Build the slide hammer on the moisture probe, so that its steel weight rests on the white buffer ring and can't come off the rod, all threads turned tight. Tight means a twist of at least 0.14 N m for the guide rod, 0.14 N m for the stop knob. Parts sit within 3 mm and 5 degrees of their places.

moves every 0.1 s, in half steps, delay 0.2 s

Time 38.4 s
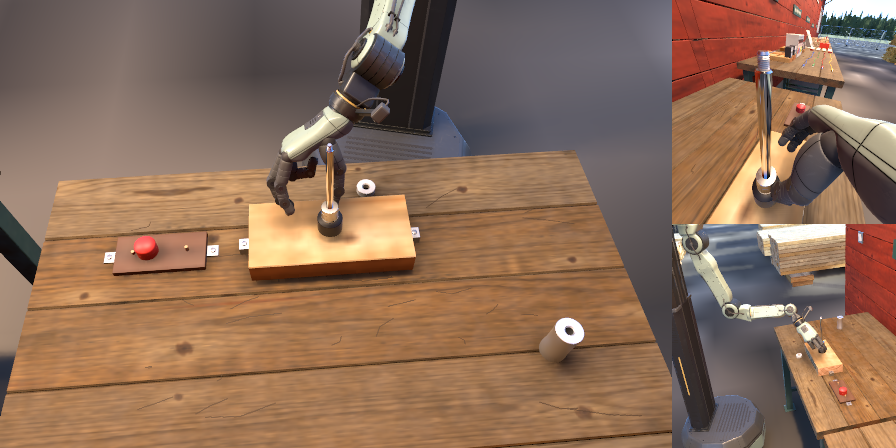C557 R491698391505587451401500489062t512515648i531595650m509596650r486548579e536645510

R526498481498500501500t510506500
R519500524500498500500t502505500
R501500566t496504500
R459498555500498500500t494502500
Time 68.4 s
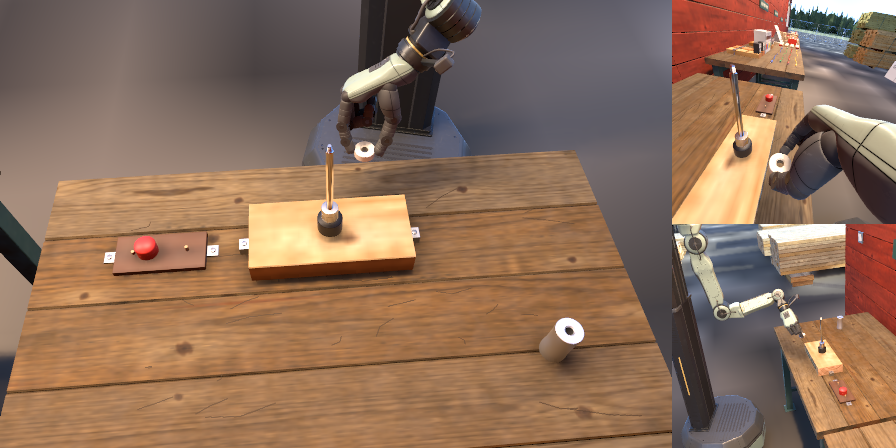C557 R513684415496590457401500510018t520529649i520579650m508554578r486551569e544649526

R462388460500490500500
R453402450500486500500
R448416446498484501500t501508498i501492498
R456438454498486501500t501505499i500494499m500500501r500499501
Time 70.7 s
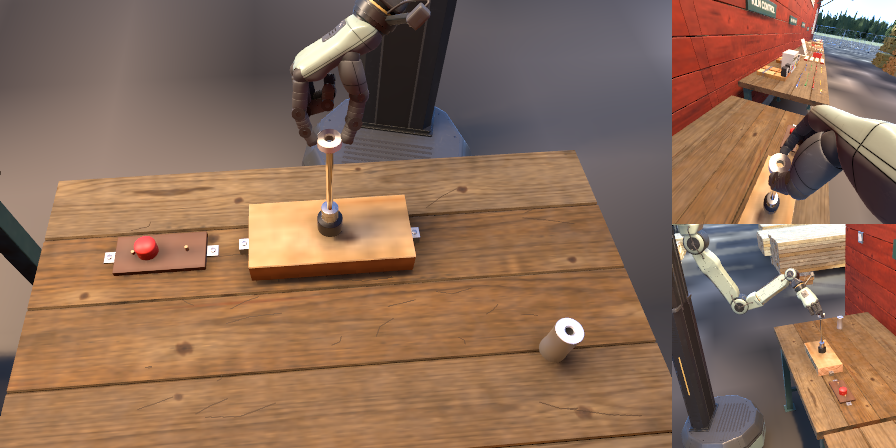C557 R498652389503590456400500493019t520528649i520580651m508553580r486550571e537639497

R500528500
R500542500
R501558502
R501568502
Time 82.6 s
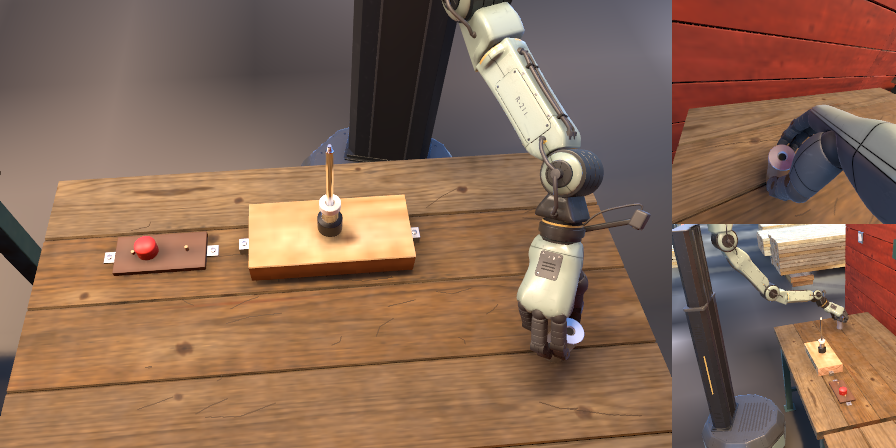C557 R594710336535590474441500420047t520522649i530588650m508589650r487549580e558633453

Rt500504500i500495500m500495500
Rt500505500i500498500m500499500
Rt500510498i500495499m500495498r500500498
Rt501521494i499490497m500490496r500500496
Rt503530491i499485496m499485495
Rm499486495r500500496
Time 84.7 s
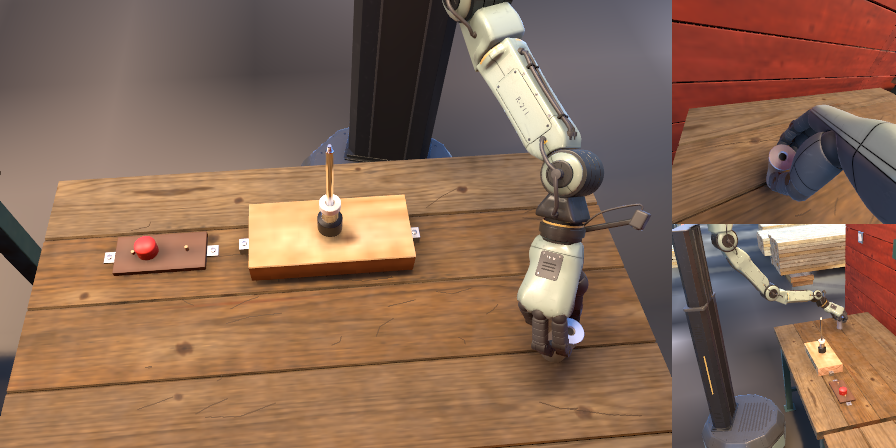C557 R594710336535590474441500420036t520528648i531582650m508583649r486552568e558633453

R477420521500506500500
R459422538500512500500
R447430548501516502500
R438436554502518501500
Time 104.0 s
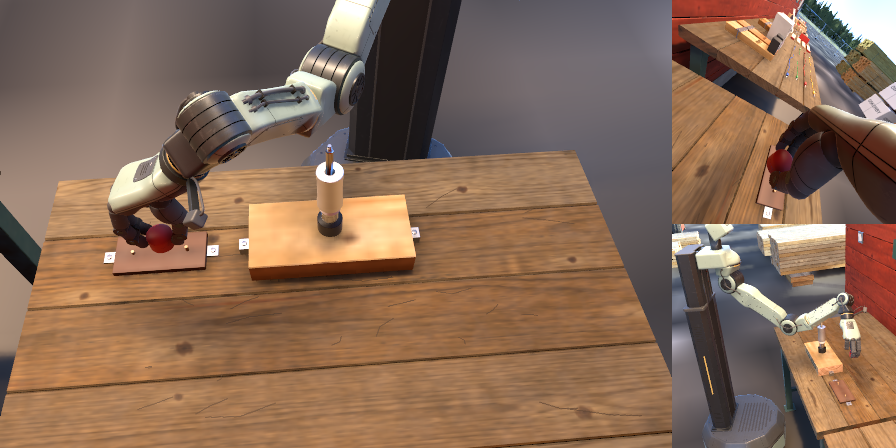C557 R433680362500600500401500510032t519530649i531581650m508581649r486552567e499664431

B498500500
B491500500
B481500500
B470500500
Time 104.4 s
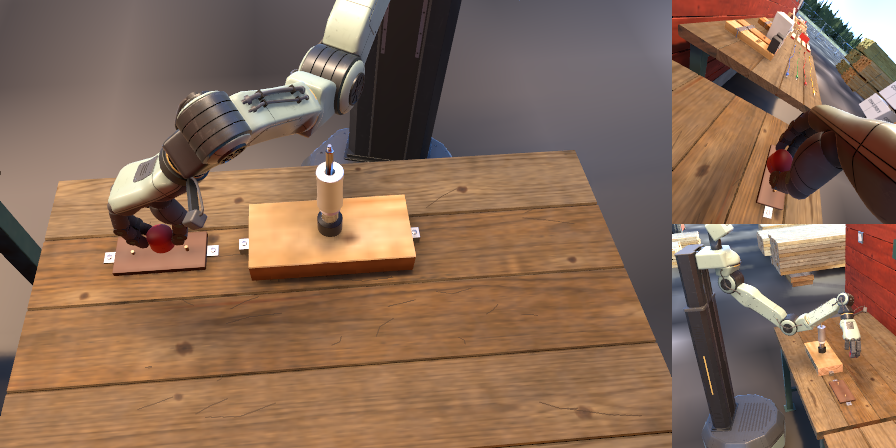C557 R434681363500600500401500510032t519530649i531581650m508581649r486552567e499664431

B461500501
B453500501
B448500501
B444500501
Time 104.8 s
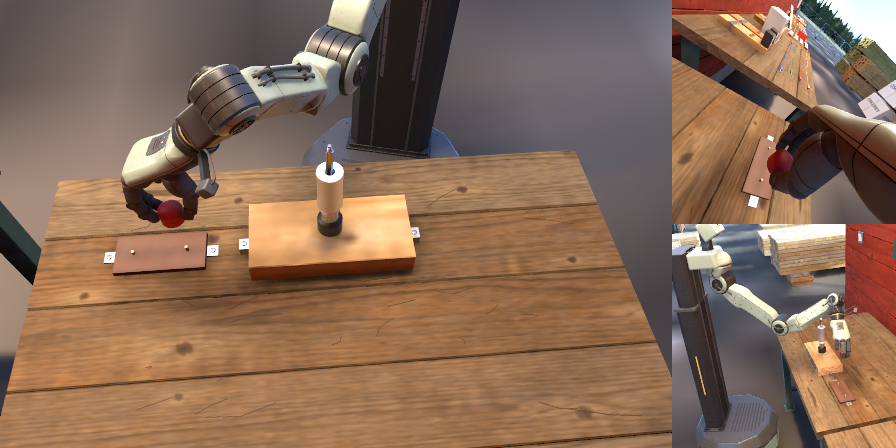C557 R436680377500600500401500510032t519530649i531581650m508581649r486552567e501663443

B442500501
B442500500
B444500500
B449500500
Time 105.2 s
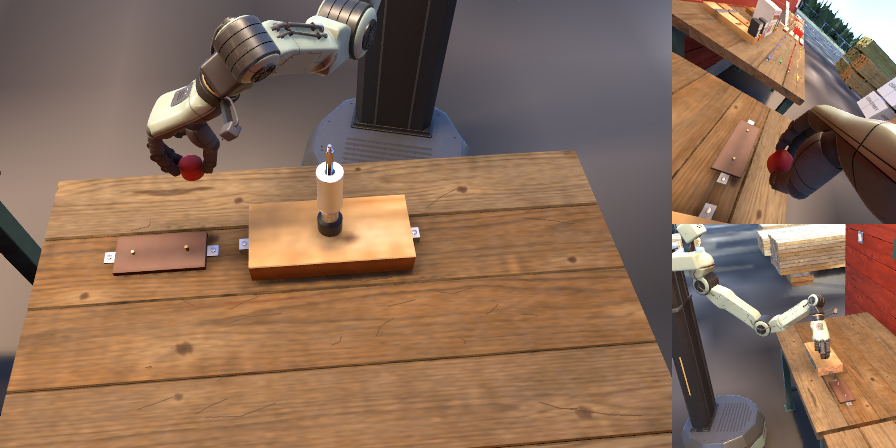C557 R441680401500600500401500510032t519530649i531581650m508581649r486552567e505664467

B455500501
R499502498 B463500501
B472500501
B483500500
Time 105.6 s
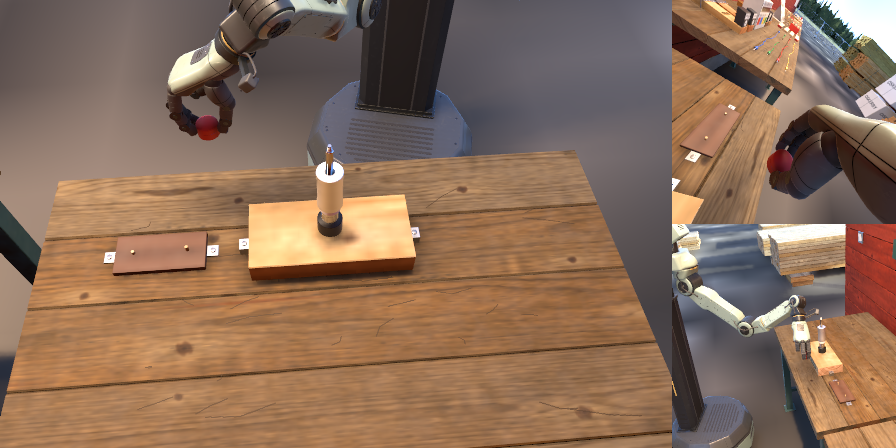C557 R444680422500600499400500510032t519530649i531581650m508581649r486552567e509664489

hold
hold
hold
hold
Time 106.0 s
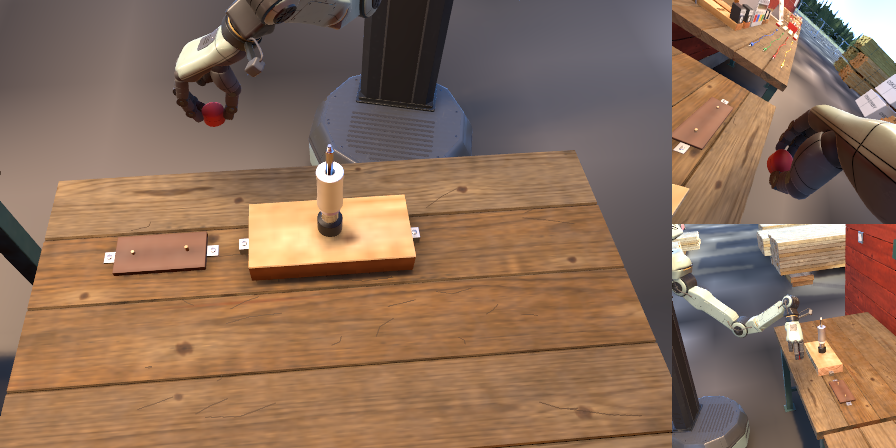C557 R446680428500600499400500510032t519530649i531581650m508581649r486552567e510664498

hold
hold
hold
hold
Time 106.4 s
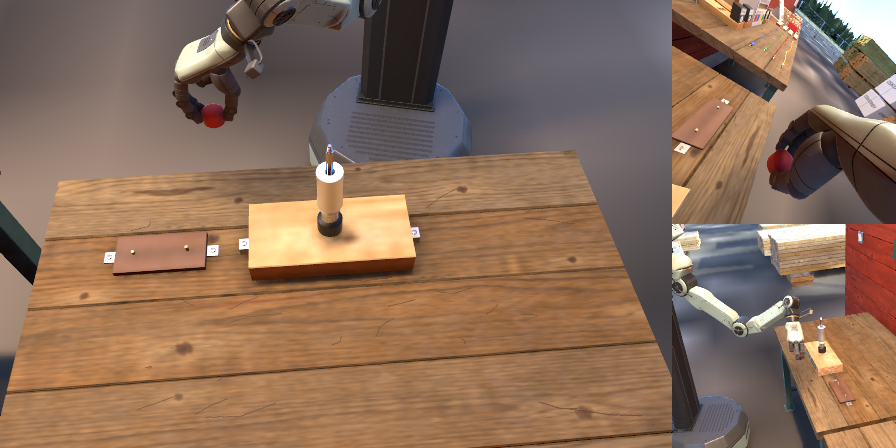C557 R445680428500600500400500510032t519530649i531581650m508581649r486552567e510664497

R511490489500488500500
R527478476500472500500
R544466462500456500500
R556460452500446500500
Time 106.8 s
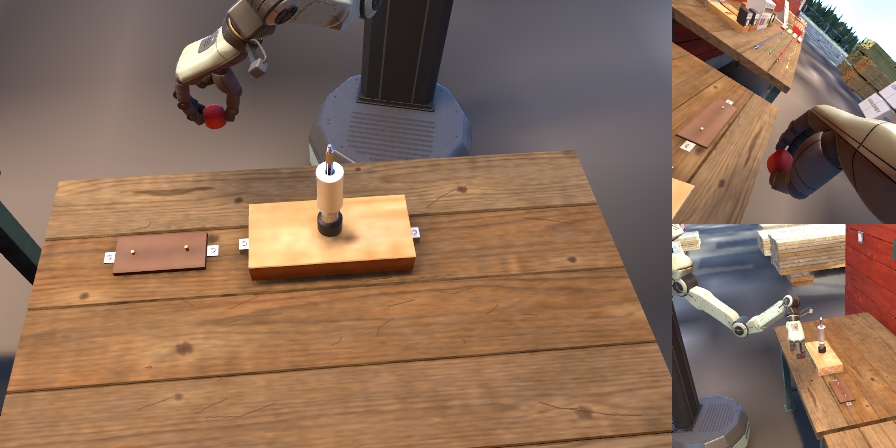C557 R446680427500600500400500506032t519530649i531581650m508581649r486552567e511664497

R562454444500438500500
R562452444500436500500
R562450444498436501500
R561450442498436499500
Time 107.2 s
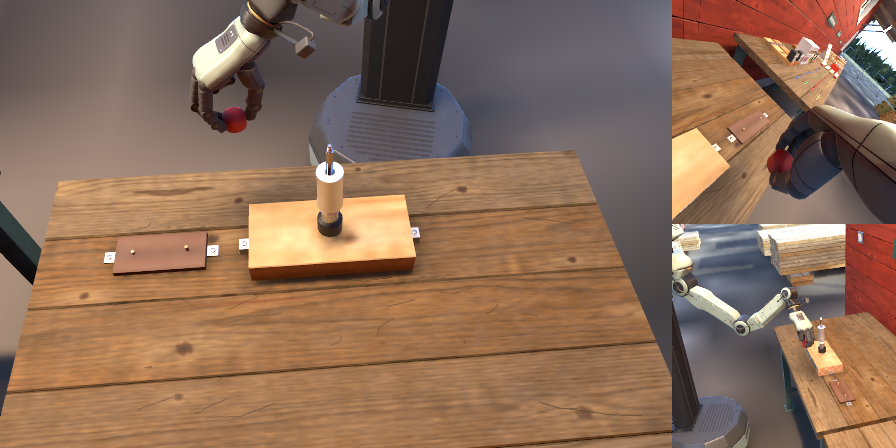C557 R459670416500600501408500462032t519530649i531581650m508581649r486552567e514663495

R563452442499436498500
R563452442499436498500
R562452444499436498500
R562452444498436499500
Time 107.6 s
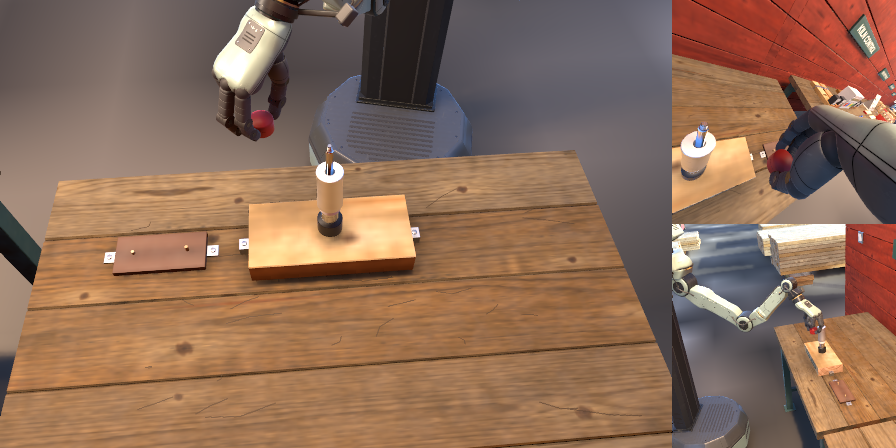C557 R471661404499600500432500427032t519530649i531581650m508581649r486552567e514658491

R562454444498436499500
R558460447499440498500
R545470459499454498500
R530482473498470499500
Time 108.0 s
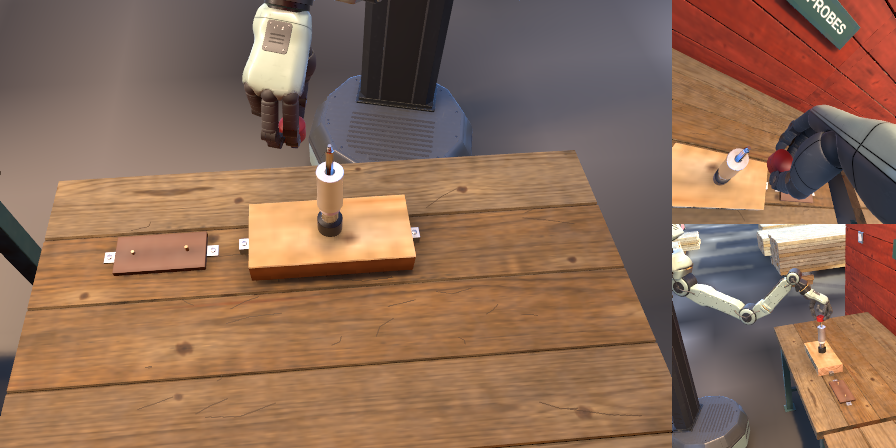C557 R486650391499600500480500402032t519530649i531581650m508581649r486552567e513647485

R515492486498484499500
hold
hold
Rt500517496i498490498m501492498
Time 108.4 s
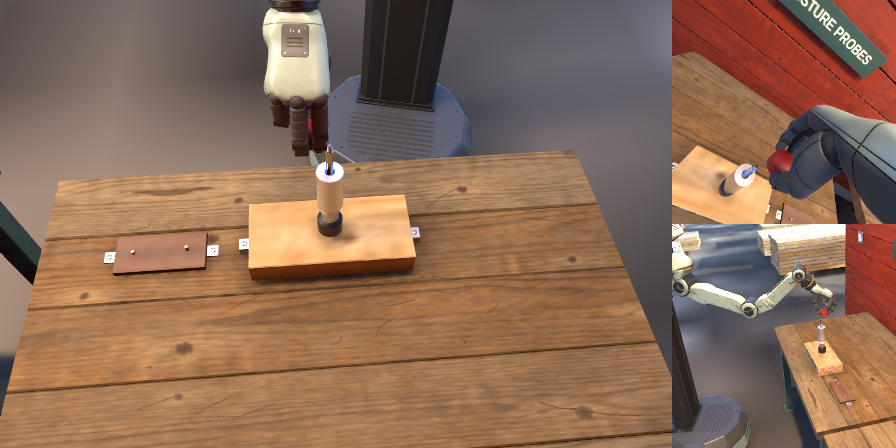C557 R492646385499600500500500400032t519530649i531581650m508581649r486552567e513638481

hold
hold
hold
hold
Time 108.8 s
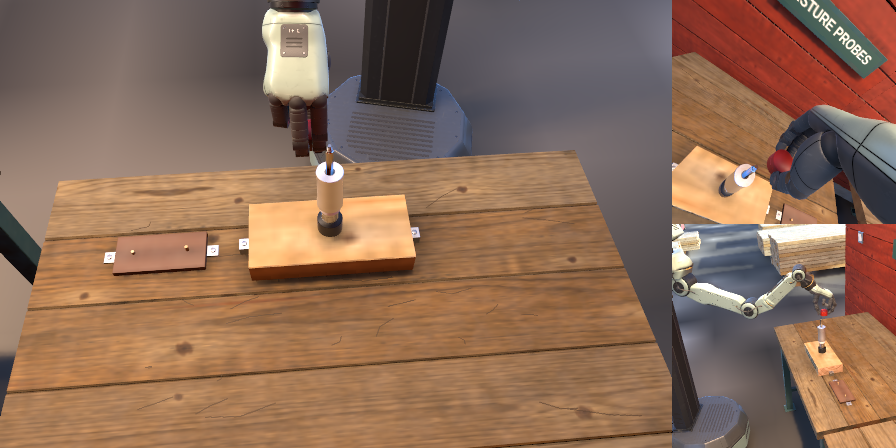C557 R492646385500600500499500400032t518530649i530581650m509581650r486552567e513638482

hold
R512504505
R523510510
R528514513
R528514511
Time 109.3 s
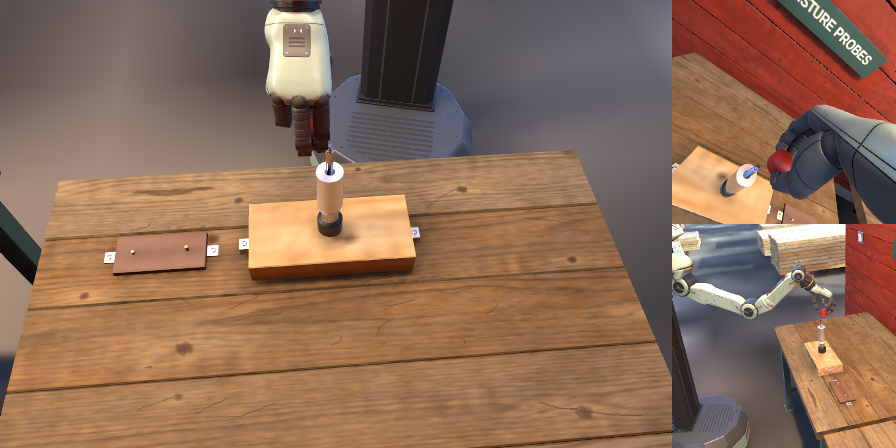C557 R494647386500600500499500400032t518530649i530580650m509581650r486552567e513639482

R519516507
R507514502
R502510501t502517496m499491497
hold
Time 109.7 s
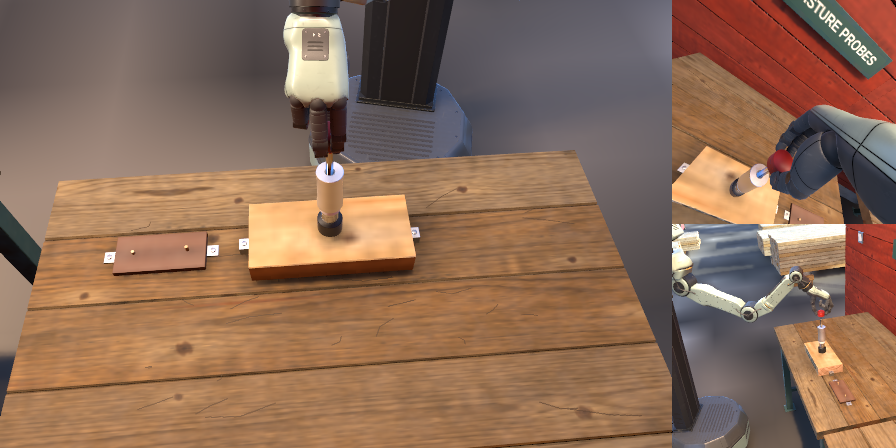C557 R498650388500600499499499400032t518530649i530580650m509581650r486552567e516645483

hold
hold
hold
R498502499
R499504498
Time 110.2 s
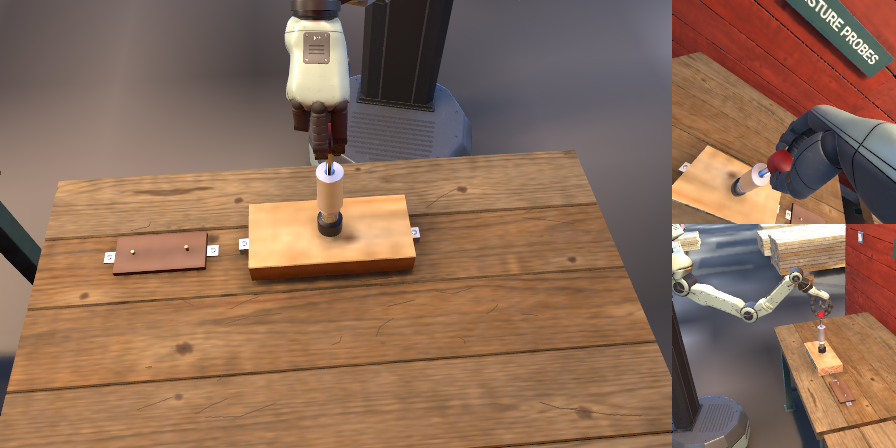C557 R499651388500600500499500400032t519530649i530581650m508581650r486552567e517646483

R500506500
R500506500
R500506500
R500508500
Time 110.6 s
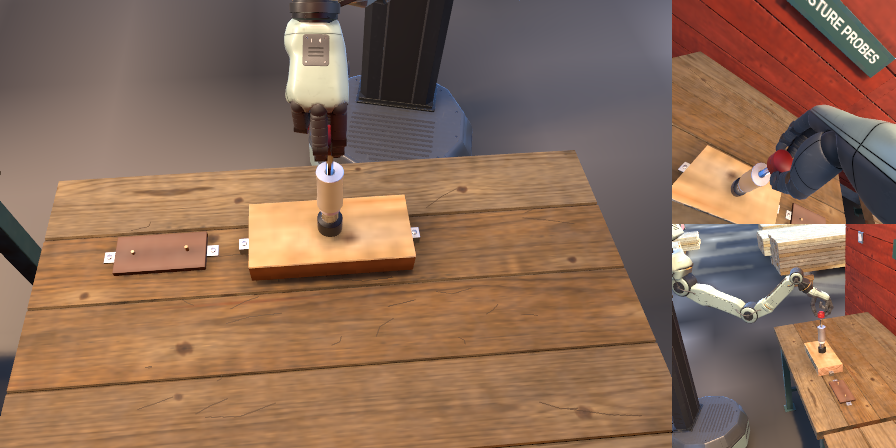C557 R499652388500600500499500400032t519530649i530581650m508581650r486552567e517646483

R500508500500502500500
R500504500500514500500
R500502500500530500500
R500502500500552500500
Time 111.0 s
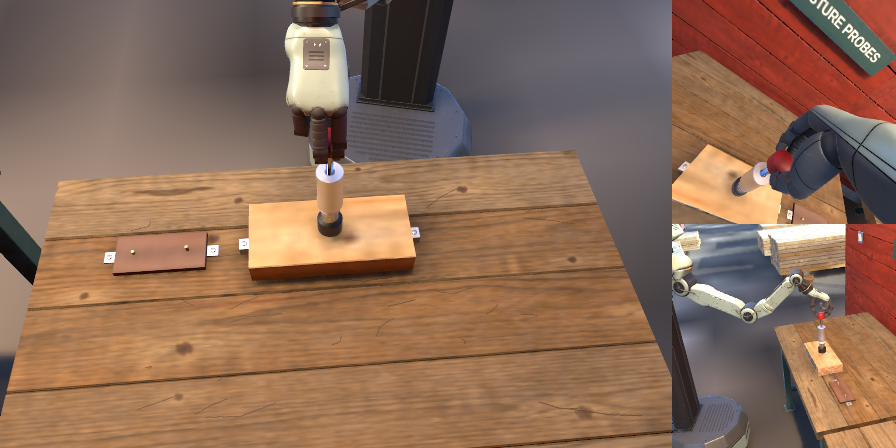C557 R499653388500600500499500400032t519530649i530580650m508580650r486552567e517647484

R500504500500570500500
R500504500502580499500
R500502500502582499500
R500504500502582501500
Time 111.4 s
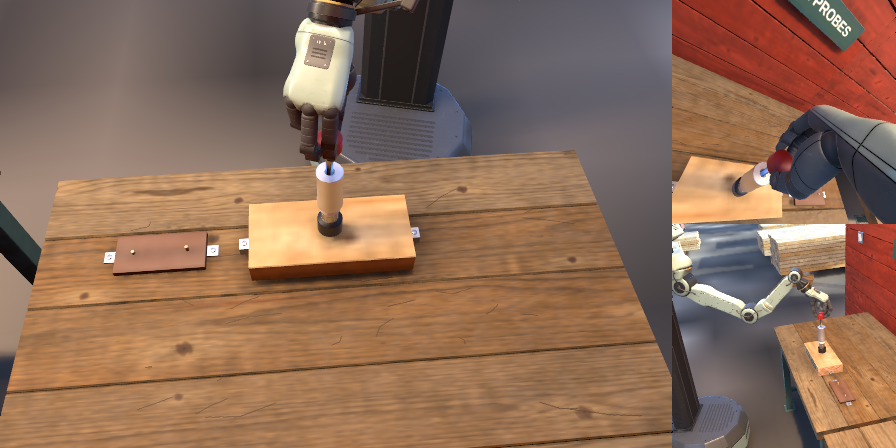C557 R499653388500600499470499405032t519530649i530580650m508580650r486552567e523650483

R500504500501582502500
R500502500501576502500
R500502500502564501500
R499502502502538501500
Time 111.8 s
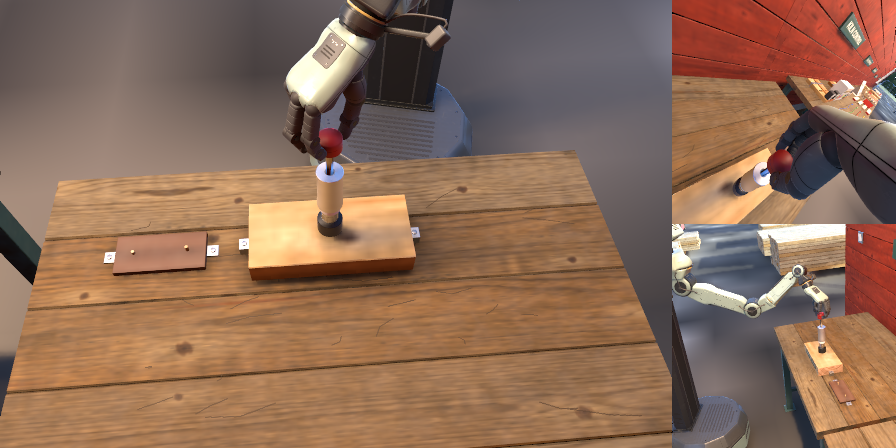C557 R499654388501600499416500446032t519529649i530580650m508580650r486552567e533645479

hold
R498502501500502500500
hold
hold
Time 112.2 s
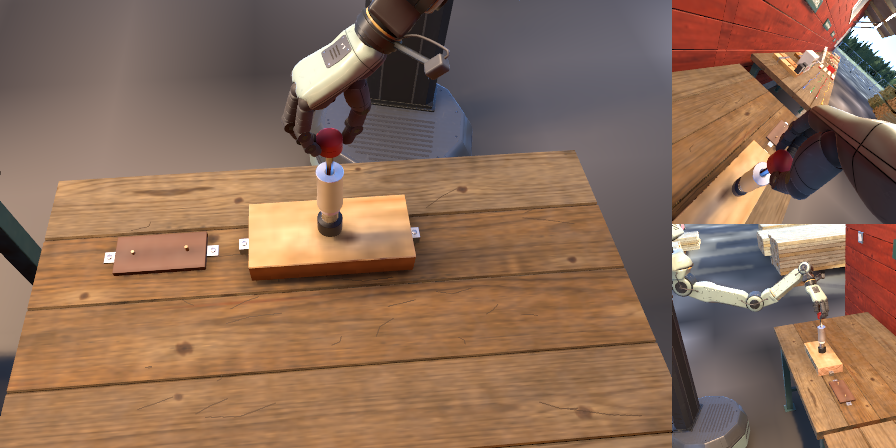C557 R499654388500600500403500474032t519530649i530580650m508580650r486552567e536638475

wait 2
Rt501509499i499495499m500496499
Rt499500500i500499500m500499500
Rt500499500i500501500m500501500
Ri500501500
Rt500500499i500501500m500502500
Ri500501500
R500500500t500496500i500506500m500505500r500500501
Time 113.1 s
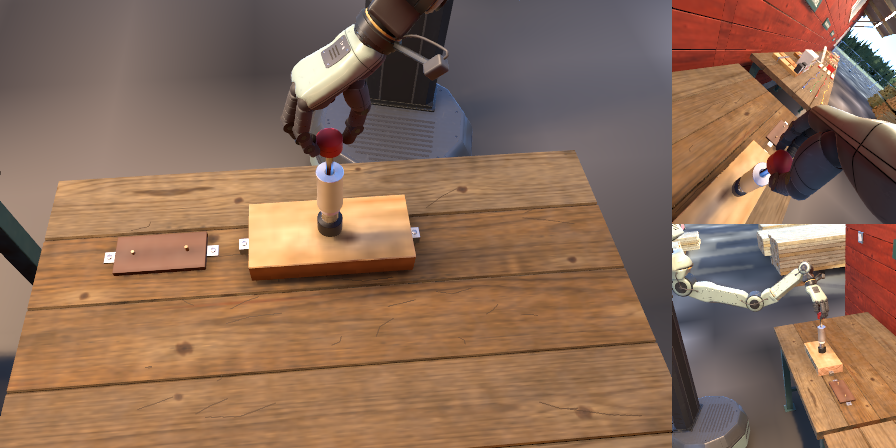C557 R498654388500600499403500475035t519527649i531582650m508581650r486552567e536638475

R498500499t500492500i500509500m500508500r500498505
R480498495t501489500i500511500m500511500r500496508
R466496488t501492500i500509500m500509500r500497508
R473498476500494500500t500496500m500506500r500499507
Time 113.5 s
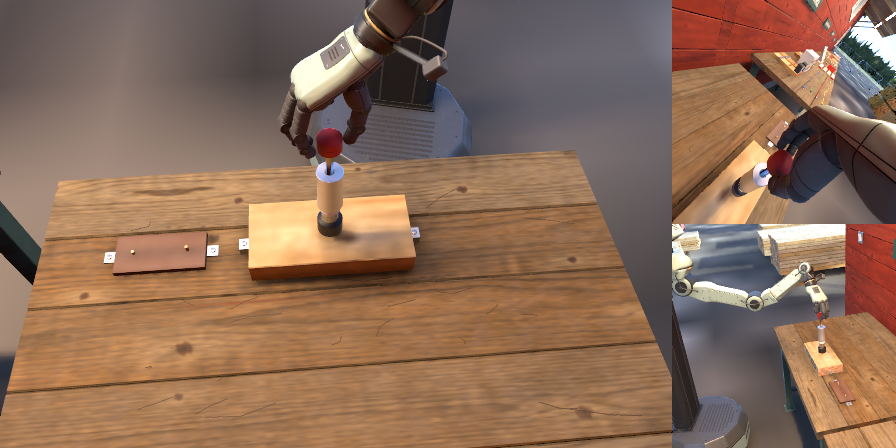C557 R498654388500600500403500475044t519524649i531587650m508586650r486552568e536638476

R485500467500486500500t501503500r500500505
R482500463500484500500t502509500
R473500468498484501500t501511500
R462500483498484501500t499513500
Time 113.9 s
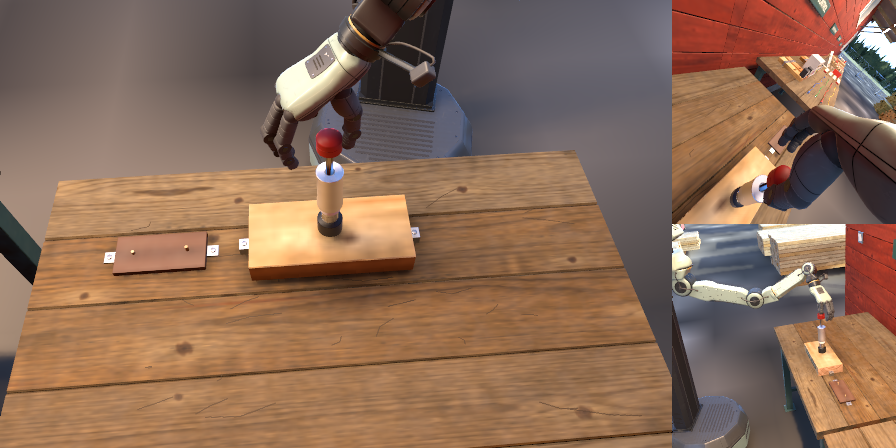C557 R494654383500600500405500468069t519508648i531596650m508596650r487549579e533632474

R457500501498484501500t496513500
R464500520498482501500t493510500
R476502533500482500500t490505500
R500504539500482500500t490498500
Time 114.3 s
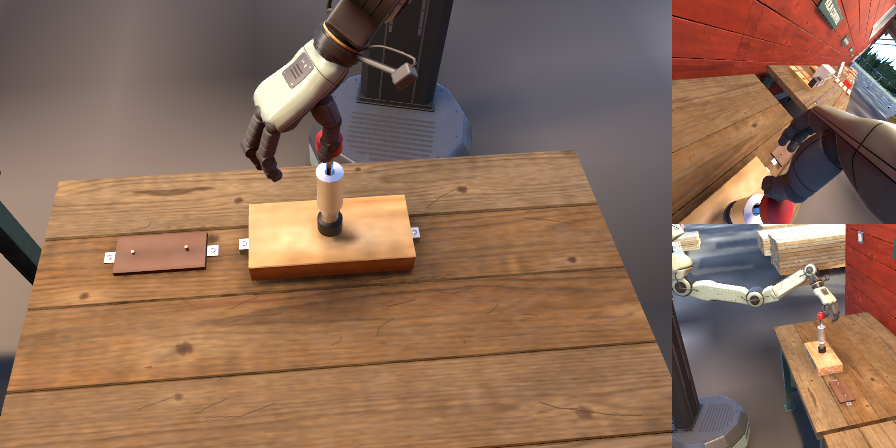C557 R486653379500600500409500458055t527522649i531596650m508596650r487549579e529628474

R518504535500482500500t493494500
R532502520500482500500t497493500
R539502506500482500500t500493500
R541502491502484499500t503493500
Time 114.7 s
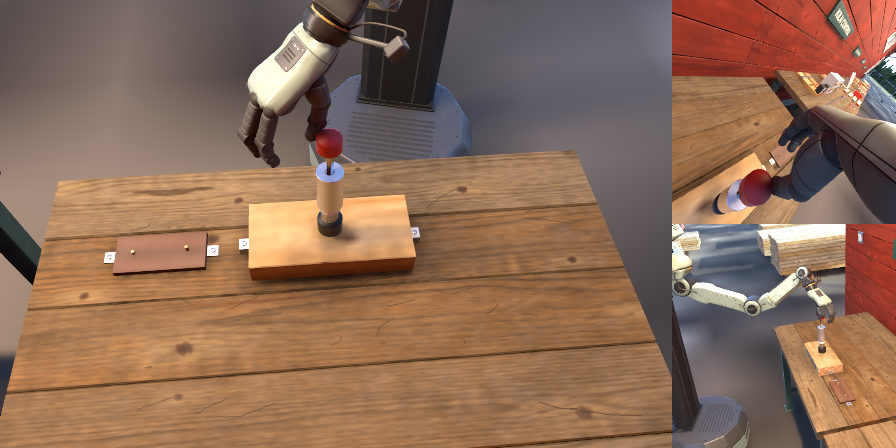C557 R486654387500600499416500446053t515523648i531596650m508596650r487549579e526640478

R538502480502484499500t506493501
R531502467500484500500t510495501
R520502459500484500500t512501501
R505502455498484501500t512506501
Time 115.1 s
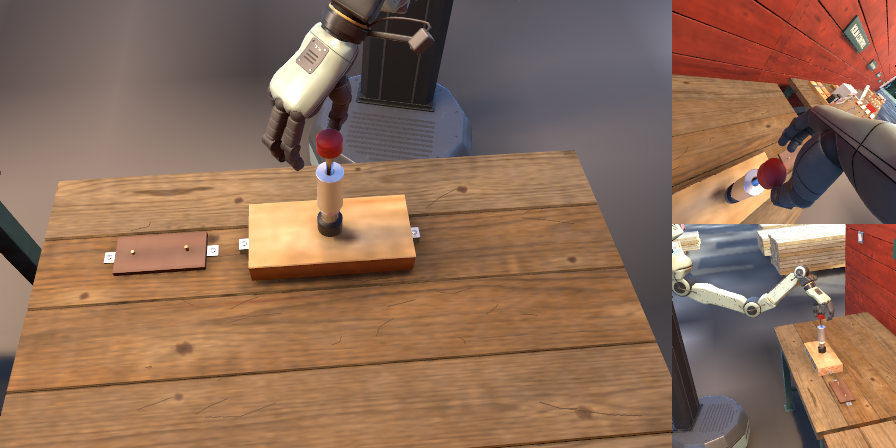C557 R494654385500600500424500435065t511511648i531596650m508596650r487549579e529643479

R487502460498486501500t507510500
R473500470498486501500t503511500
R462498483498484501500t499511499
R461498502498484501500t495508499
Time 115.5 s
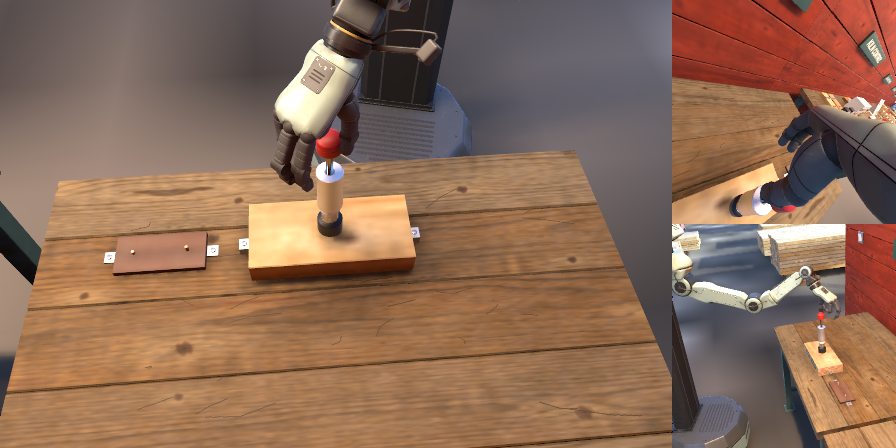C557 R495654377500600500432500427066t526511649i531596650m508596650r487549579e528637477

R462500520500484500500
R476502535500482500500t491498500
R495504543500482500500t489492501
R520506536500482500500t491487502
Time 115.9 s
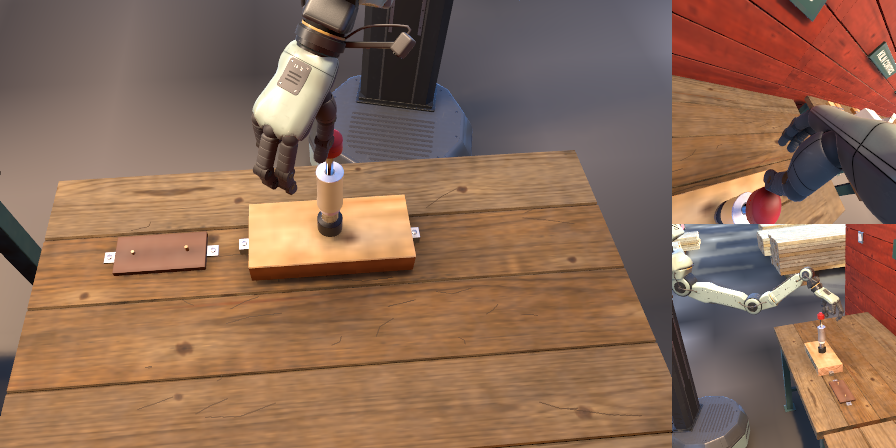C557 R488653377500600500441500419048t527529647i531596650m508596650r487549579e523636477

R535506524500482500500t495485502
R541502508502484499500t498489501
R544502494501484498500t504491501
R541502483499484498500t507496500
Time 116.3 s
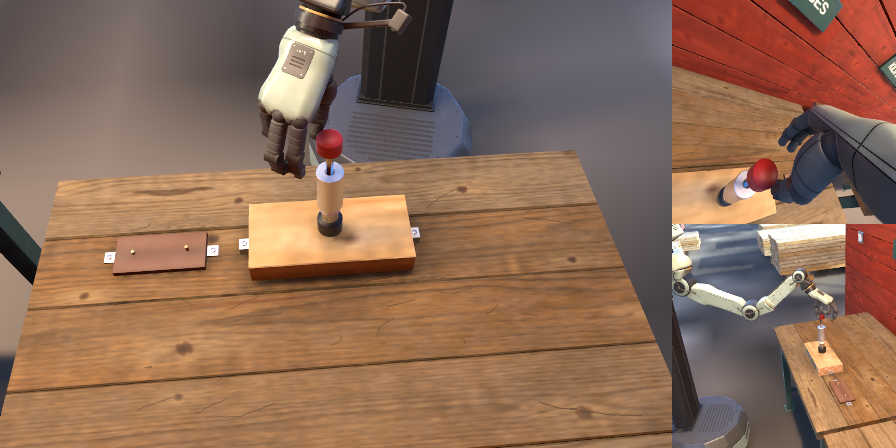C557 R490654384499600499451499413056t513520648i531596650m508596650r487549579e522645481

R535502474500484500500t509501501
R521500463500484500500t509505501
R506500459500486500500t506509500
R488500462499486498500t503512500
